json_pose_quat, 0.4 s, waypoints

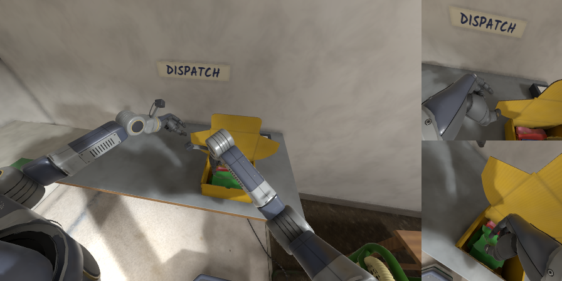R 518 71 149, -20 -1 -98, 98 9 -20, 6, tips 15 32 124, 16 62 125, 7 43 74, -10 40 66, -22 39 59. L 624 228 266, 24 -67 -71, -94 -34 0, 24, tips 15 -19 124, 15 -74 125, 6 -43 74, -9 -40 66, -21 -39 60. Base. Head 10 42. Camera 117 17 687, 73 13 -67, 17 -98 0
{"right": {"position": [0.518, 0.071, 0.149], "rotation": [0.071, -0.671, -0.734, 0.073], "gripper": 0.006, "thumb": [0.015, 0.032, 0.124], "index": [0.016, 0.062, 0.125], "middle": [0.007, 0.043, 0.074], "ring": [-0.010, 0.040, 0.066], "little": [-0.022, 0.039, 0.059]}, "left": {"position": [0.624, 0.228, 0.266], "rotation": [0.221, 0.757, -0.530, 0.312], "gripper": 0.024, "thumb": [0.015, -0.019, 0.124], "index": [0.015, -0.074, 0.125], "middle": [0.006, -0.043, 0.074], "ring": [-0.009, -0.040, 0.066], "little": [-0.021, -0.039, 0.060]}, "base": [0.000, 0.000, 0.000], "head": [0.175, 0.735]}

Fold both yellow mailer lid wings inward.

{"right": {"position": [0.529, -0.056, 0.225], "rotation": [0.127, -0.723, -0.675, -0.072], "gripper": 0.024, "thumb": [0.015, 0.019, 0.124], "index": [0.015, 0.074, 0.125], "middle": [0.007, 0.043, 0.073], "little": [-0.021, 0.040, 0.059]}, "left": {"position": [0.623, 0.228, 0.267], "rotation": [0.221, 0.756, -0.531, 0.313]}}
